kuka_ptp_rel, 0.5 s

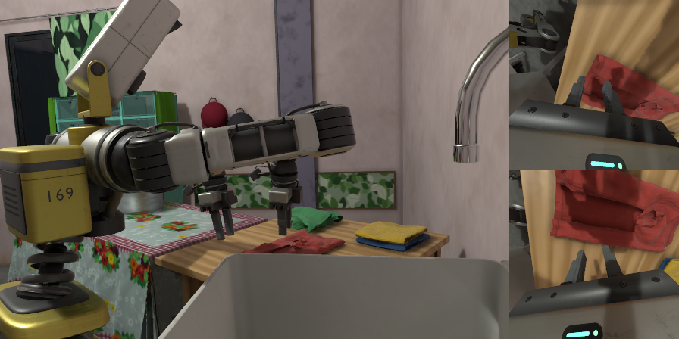R joints 100 40 -106 105 -89 67 -52, 464 -123 117, 14 16 -98, 88 42 20, 32. L joints 74 26 -80 112 76 -88 8, 378 19 95, 5 -16 -99, 97 25 1, 34. Torso joints 304. Base. Camera -309 -838 400, 68 72 -12, 72 -69 -5

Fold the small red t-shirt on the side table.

R: PTP_REL {A1 0.33, A2 1.89, A3 -2.22, A4 8.92, A5 -0.42, A6 -0.60, A7 22.42}
L: PTP_REL {A1 0.47, A2 -0.20, A3 -1.36, A4 -0.31, A5 -0.19, A6 0.39, A7 -11.13}
